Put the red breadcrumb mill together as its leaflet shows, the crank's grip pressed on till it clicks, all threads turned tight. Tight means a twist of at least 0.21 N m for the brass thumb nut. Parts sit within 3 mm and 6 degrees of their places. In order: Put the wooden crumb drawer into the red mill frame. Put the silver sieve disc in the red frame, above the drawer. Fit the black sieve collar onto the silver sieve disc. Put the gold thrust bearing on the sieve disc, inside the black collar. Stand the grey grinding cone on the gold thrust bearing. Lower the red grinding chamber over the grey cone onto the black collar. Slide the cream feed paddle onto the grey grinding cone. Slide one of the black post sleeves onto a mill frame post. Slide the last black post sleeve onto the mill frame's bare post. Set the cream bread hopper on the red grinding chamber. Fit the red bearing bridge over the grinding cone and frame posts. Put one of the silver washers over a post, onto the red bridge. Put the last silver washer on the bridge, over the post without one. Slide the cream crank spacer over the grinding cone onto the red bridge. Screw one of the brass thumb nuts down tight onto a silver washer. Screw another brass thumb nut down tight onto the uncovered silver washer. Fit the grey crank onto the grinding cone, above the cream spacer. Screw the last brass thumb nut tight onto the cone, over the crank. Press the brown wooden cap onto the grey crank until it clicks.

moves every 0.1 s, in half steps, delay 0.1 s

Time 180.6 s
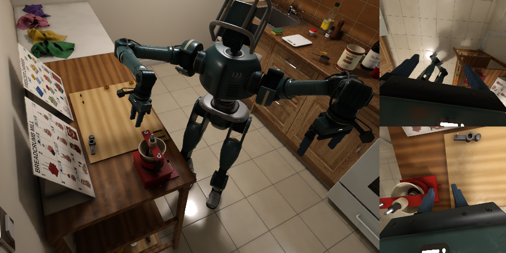C545 R457698446479597485444500583043e437653517 L611644375500600499405499469110e648622432

R463558610508492488500
R475554614508494490500
R483552620508494492500
R491548620506494492500
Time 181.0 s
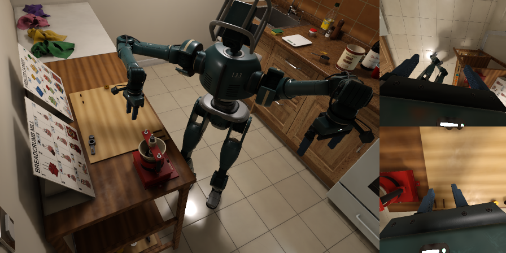C545 R450710470487599490440500580043e433662543 L611644375500600499405499469110e648622432

R497544622506494492500
R503540624506496492500
R507538626508496492500
R509538626508496492500e577518620
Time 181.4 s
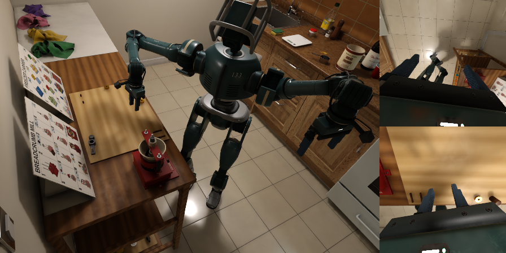C545 R449720496493600493436501577043e440667571 L611644375500600499405499469110e648622432

R509538626506494494500e593520618
R507538626506494494500e604514608
R509540622506496494500e610502591
R506548602506498494500e594494568
